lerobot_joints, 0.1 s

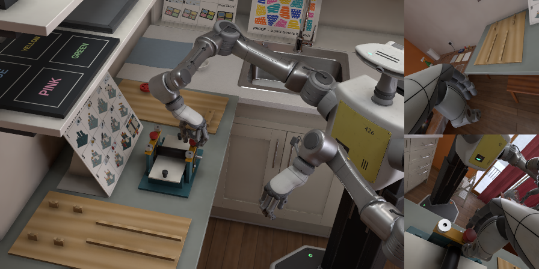R joints 91 81 -85 97 142 -89 -96, 536 -362 153, 1 1 -100, -61 79 0, 30, tips 15 28 134, 26 73 136, 7 73 136, -11 43 71. L joints 83 50 -64 140 62 -101 101, 527 57 183, 0 -1 -100, -100 2 0, 30, tips 15 -28 134, 25 -74 135, 7 -73 135, -11 -74 131. Torso joints 727. Base. Camera 1345 787 1235, -48 -64 -60, -83 56 6
{"right_j1.pos": 91.3, "right_j2.pos": 81.2, "right_j3.pos": -85.2, "right_j4.pos": 96.5, "right_j5.pos": 142.4, "right_j6.pos": -89.4, "right_j7.pos": -96.4, "right_grip.pos": 29, "right_thumb_x.pos": 14.7, "right_thumb_y.pos": 27.5, "right_thumb_z.pos": 134.5, "right_index_x.pos": 25.5, "right_index_y.pos": 73.4, "right_index_z.pos": 135.8, "right_middle_x.pos": 6.5, "right_middle_y.pos": 73.4, "right_middle_z.pos": 135.7, "right_ring_x.pos": -10.7, "right_ring_y.pos": 43.3, "right_ring_z.pos": 71.2, "left_j1.pos": 82.8, "left_j2.pos": 49.9, "left_j3.pos": -63.6, "left_j4.pos": 139.7, "left_j5.pos": 61.7, "left_j6.pos": -101.1, "left_j7.pos": 101.0, "left_grip.pos": 28, "left_thumb_x.pos": 14.8, "left_thumb_y.pos": -27.7, "left_thumb_z.pos": 134.1, "left_index_x.pos": 25.4, "left_index_y.pos": -73.7, "left_index_z.pos": 135.5, "left_middle_x.pos": 7.0, "left_middle_y.pos": -73.3, "left_middle_z.pos": 135.1, "left_ring_x.pos": -11.2, "left_ring_y.pos": -74.0, "left_ring_z.pos": 131.3, "t1.pos": 726.6, "forward.pos": 0.0, "left.pos": 0.0, "turn_left.pos": 0.0}

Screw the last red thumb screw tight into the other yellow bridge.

{"right_j1.pos": 92.3, "right_j2.pos": 76.5, "right_j3.pos": -85.7, "right_j4.pos": 94.4, "right_j5.pos": 140.2, "right_j6.pos": -99.2, "right_j7.pos": -109.5, "right_grip.pos": 21, "right_thumb_x.pos": 15.6, "right_thumb_y.pos": 31.4, "right_thumb_z.pos": 134.2, "right_index_x.pos": 25.5, "right_index_y.pos": 69.3, "right_index_z.pos": 135.7, "right_middle_x.pos": 6.5, "right_middle_y.pos": 69.5, "right_middle_z.pos": 135.6, "right_ring_x.pos": -10.7, "right_ring_y.pos": 43.2, "right_ring_z.pos": 70.6, "left_j1.pos": 82.9, "left_j2.pos": 49.8, "left_j3.pos": -63.6, "left_j4.pos": 139.8, "left_j5.pos": 61.8, "left_j6.pos": -101.2, "left_j7.pos": 101.2, "left_grip.pos": 28, "left_thumb_x.pos": 14.7, "left_thumb_y.pos": -27.8, "left_thumb_z.pos": 134.1, "left_index_x.pos": 24.7, "left_index_y.pos": -74.4, "left_index_z.pos": 135.5, "left_middle_x.pos": 7.0, "left_middle_y.pos": -72.6, "left_middle_z.pos": 135.2, "left_ring_x.pos": -11.1, "left_ring_y.pos": -74.0, "left_ring_z.pos": 131.2, "t1.pos": 726.9, "forward.pos": 0.0, "left.pos": 0.0, "turn_left.pos": 0.0}
